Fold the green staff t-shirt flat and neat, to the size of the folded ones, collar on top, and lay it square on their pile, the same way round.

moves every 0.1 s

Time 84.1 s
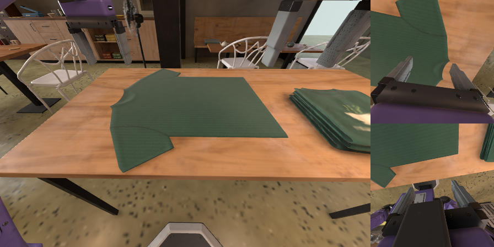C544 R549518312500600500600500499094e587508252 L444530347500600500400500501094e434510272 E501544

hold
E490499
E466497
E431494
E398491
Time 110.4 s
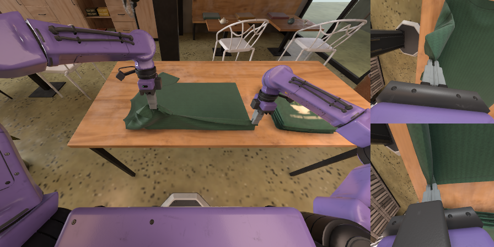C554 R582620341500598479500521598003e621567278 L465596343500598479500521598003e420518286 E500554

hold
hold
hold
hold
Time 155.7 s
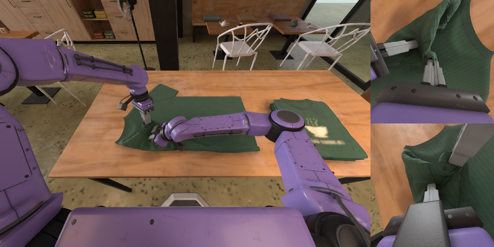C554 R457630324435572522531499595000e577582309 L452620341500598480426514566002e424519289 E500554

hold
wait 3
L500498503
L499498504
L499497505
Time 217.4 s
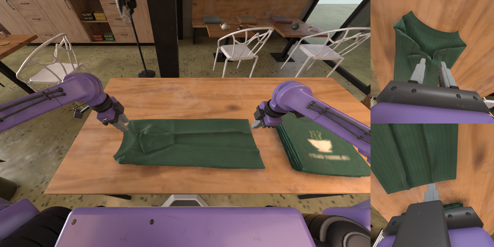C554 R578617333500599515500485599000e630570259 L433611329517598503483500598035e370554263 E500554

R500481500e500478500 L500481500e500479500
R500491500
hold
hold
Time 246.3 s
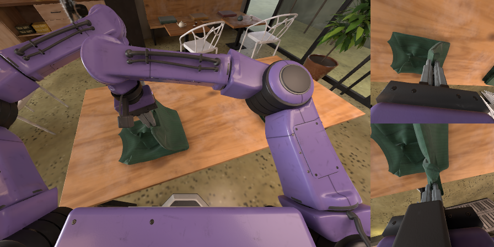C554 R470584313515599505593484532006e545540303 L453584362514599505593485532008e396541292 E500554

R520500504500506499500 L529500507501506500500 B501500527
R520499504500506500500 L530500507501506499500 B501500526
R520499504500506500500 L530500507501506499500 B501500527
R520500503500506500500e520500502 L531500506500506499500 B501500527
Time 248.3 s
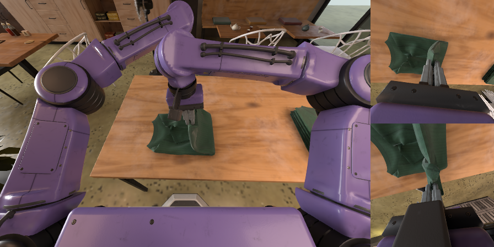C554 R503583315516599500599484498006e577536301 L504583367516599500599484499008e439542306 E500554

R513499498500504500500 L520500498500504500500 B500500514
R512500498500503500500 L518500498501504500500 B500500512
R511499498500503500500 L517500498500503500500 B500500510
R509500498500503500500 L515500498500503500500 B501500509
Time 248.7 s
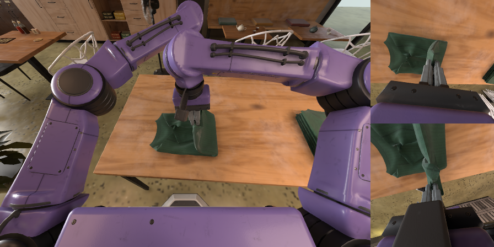C554 R507583315516599499599484495006e581536299 L510583366516599499599484494008e445543306 E500554

R509500499500503500500 L514500498500503500500 B501500508
R507500499 L511500499 B500500506
R506500499500502499500 L509499499500502499500 B500500504
R505499498 L508499498 B500500503
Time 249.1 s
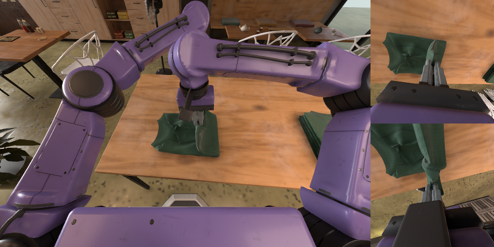C554 R510583314516599499598484492006e583535298 L514583366516599499598484492008e450544305 E500554

R504499499e504502500 L507499498
R503500500500501500500 L506501499500501500500
R503500500 L504500500
L503500500
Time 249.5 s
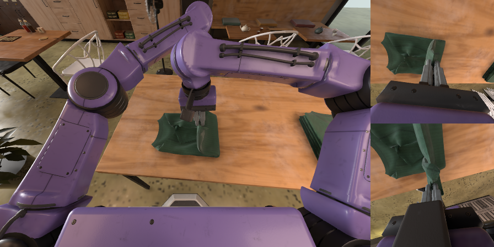C554 R511584314516599499598484490006e584536298 L516584366516599498598484491008e452545305 E500554

hold
hold
hold
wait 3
R495503500 L495503500
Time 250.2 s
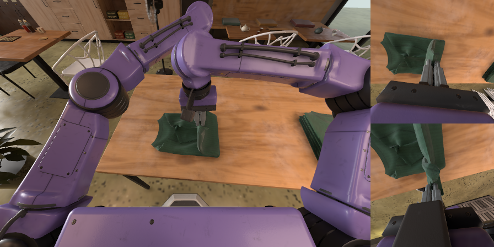C554 R511583314516599499598484490006e584536298 L516584366516599498598484491008e453545305 E500554

R490506501 L489506501500500499500
R485510501500500499500 L483509502
R482512502500499498500 L480511502500499498500
R480514502 L478513502
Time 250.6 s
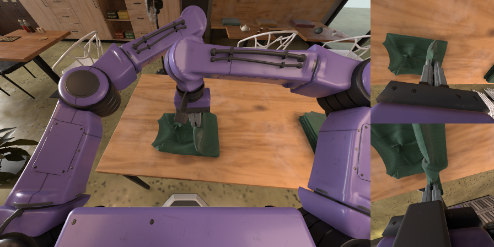C554 R507586315517599499598483491006e580537300 L512586366517599499598483491008e446545306 E500554

R479515502500499499500e478509511 L477515502
R478517502500499499500 L476517502500500498500
R477520502 L475520503499499498500
R475522502500499499500 L474522503
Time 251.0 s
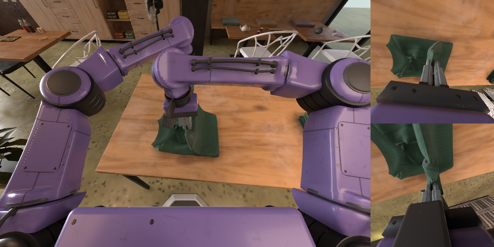C554 R499592316519598499598481492006e572539304 L504592367519598499598481492008e435546307 E500554

R473524502500500499500e473514510 L473524503
R473526502500500499500e472517510 L473526502500500499500
R473529502500500499500e472519509 L472529502
R473531503e472519508 L473530502500500498500
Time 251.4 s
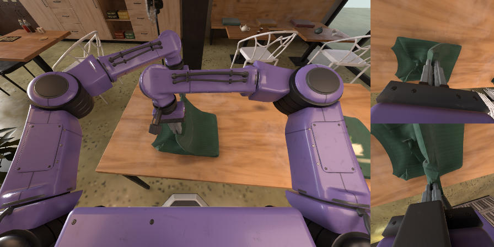C554 R490601316520598498598480492006e562545307 L494601368520598498598480492008e426549308 E500554

R473531503500500499500e472521507 L473531503
R475531502 L475531502
R477532502 L476531502e480518499
R478532502 L478531501
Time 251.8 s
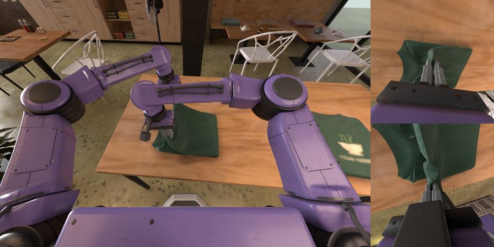C554 R481612317522598498597478492006e553552309 L485612369521598498597479493008e418554307 E500554

R479531501 L479531502
R481530501 L481530501
R483529501e484522501 L483529501
R486528501501500501500 L486527501500500501500
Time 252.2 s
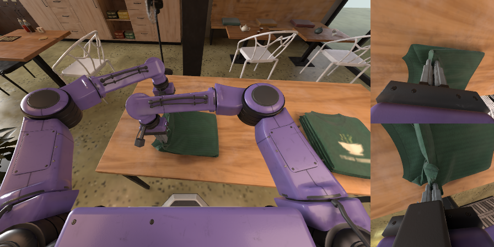C554 R474623318521598498597478492006e545558309 L478623369521598498597479492008e413559307 E500554

R488526501501500502500 L488526501
R490524501 L490524501500500502500
R491522501500500502500 L491523501
R493520501500500502500 L492520501
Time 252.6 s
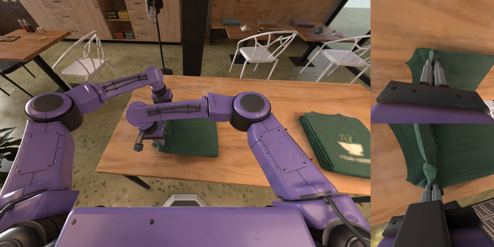C554 R470632318520598498598480492006e541565309 L474632369519598498598481492008e411563307 E500554

R494518500e499514500 L493518500501500501500
R495516500501500502500e498515501 L495516500
R496514500 L496514500e498508500
R497509500 L498508500500500501500e499508500
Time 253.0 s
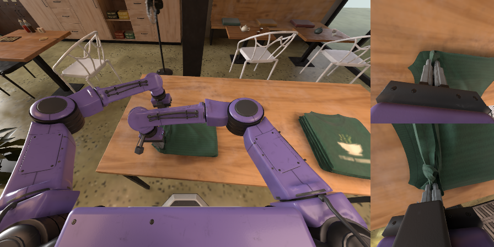C554 R468639318518598499598482492006e541570309 L472639370518598499598482492008e411566307 E500554

L499505500e500507500
hold
hold
hold
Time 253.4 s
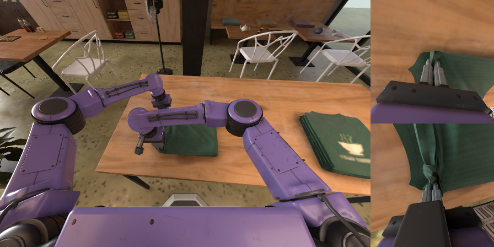C554 R468639318518598499598482492006e540571309 L472639370517598499598483492008e411567307 E500554

hold
R501500500500500501506 L500500500500500501505
R501500500500500502518 L500499500500500502516
R502499500500500503500 L501499500500500503500
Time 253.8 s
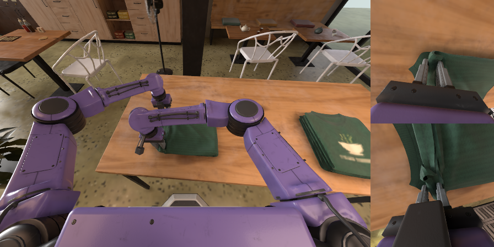C554 R468639318516599499598484492024e541571309 L472639370516599499598484492024e411566307 E500554

R502499500500500504512 L502499500500500504512
R503499500500500504500 L503499499500500504500
R503500499500500504512 L504499500501500504512
R504500499500500504500 L504500500501500504500
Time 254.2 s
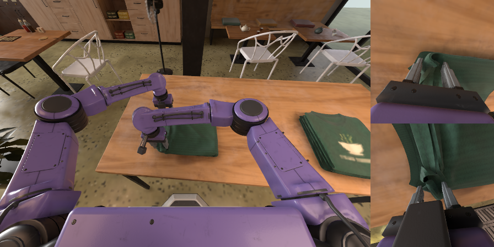C554 R469638318511599499599489492048e545571310 L473639370511599499599489492048e413565308 E500554

R504501499500500504512 L504500500501500504512
R505501500501500505500 L505500499500500505500
R506501500501500504500 L506500499500500505500
R504500499500500503500
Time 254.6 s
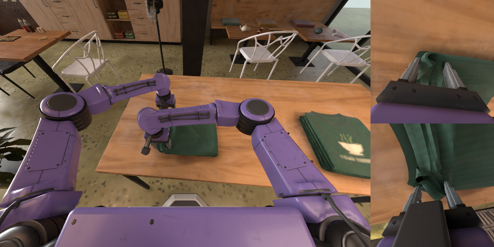C554 R471639318506600500599494492060e550572311 L475639369506600499600494492060e417564309 E500554

hold
R500500499
hold
hold
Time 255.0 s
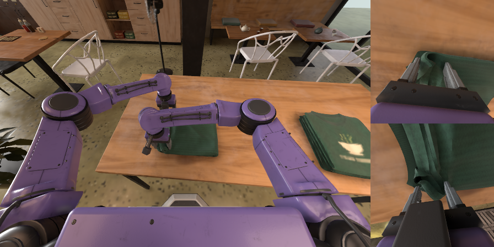C554 R471639318505600499600494492060e551572311 L475639369505600499600495492060e418564309 E500554

hold
hold
hold
R500501499 L500502501
R499503498500500499500 L499503501500500499500
